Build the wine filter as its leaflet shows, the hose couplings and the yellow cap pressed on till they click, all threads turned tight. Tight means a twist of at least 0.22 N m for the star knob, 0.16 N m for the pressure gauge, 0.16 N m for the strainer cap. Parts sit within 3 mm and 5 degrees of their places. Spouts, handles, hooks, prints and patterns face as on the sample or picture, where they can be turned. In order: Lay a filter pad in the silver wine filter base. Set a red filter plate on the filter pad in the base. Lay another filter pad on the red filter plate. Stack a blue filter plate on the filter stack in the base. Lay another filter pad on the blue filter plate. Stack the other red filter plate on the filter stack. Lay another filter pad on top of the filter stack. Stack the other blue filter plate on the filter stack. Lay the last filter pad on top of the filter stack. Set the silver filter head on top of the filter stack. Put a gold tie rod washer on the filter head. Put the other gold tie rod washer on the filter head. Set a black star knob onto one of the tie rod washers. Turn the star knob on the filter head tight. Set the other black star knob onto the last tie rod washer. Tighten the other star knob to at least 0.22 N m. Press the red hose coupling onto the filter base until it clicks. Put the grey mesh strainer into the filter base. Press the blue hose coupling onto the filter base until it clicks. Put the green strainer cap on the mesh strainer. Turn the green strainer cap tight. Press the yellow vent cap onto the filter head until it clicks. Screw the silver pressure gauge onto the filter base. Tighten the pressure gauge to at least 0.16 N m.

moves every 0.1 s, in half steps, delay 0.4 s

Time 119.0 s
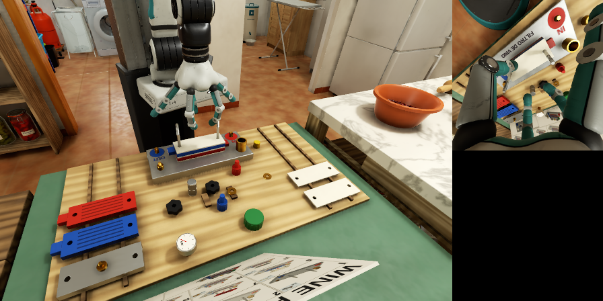C539 R484582386500600499539499408065t500460647i613464629m524532646r476533647l390465632e449481473

Re502488496
Re504482492
Re504480492
Re504480492
Re504476490
Re506474488
Re505470486
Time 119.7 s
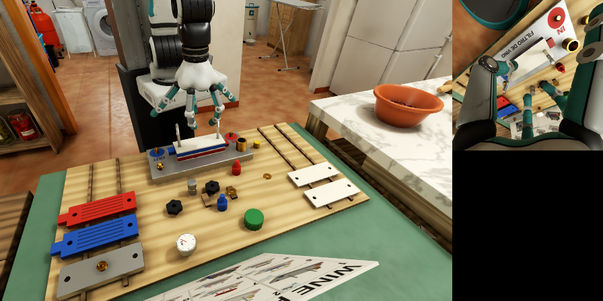C539 R484582386500600499539499408065t500460647i613464629m524532646r476533647l390465632e449479472

Re507468484
R498500500e507466482
Re507464480
Re509464478
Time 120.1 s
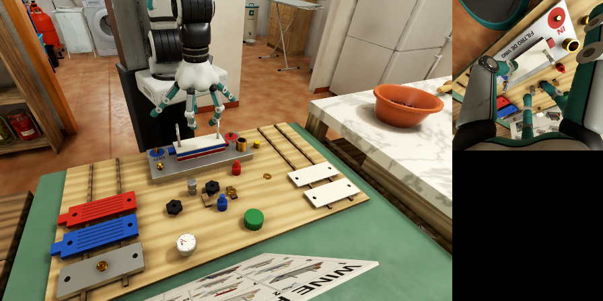C539 R484582386500600499539499408065t500460647i613464629m524532646r476533647l390465632e450474470

Re509464478
Re509464478
Re509464476
Re511464476
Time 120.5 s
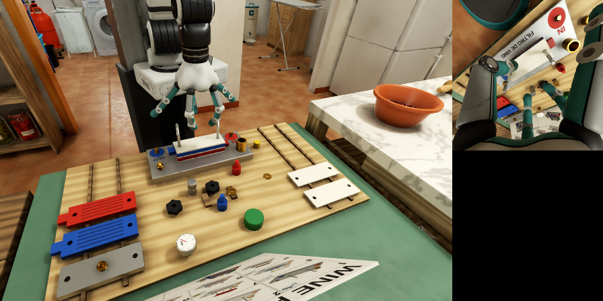C539 R484583386500600500539500408065t500460647i613464629m524532646r476533647l390465632e452466466

Re511466474
Re511466474
Re511466474
Re511468472
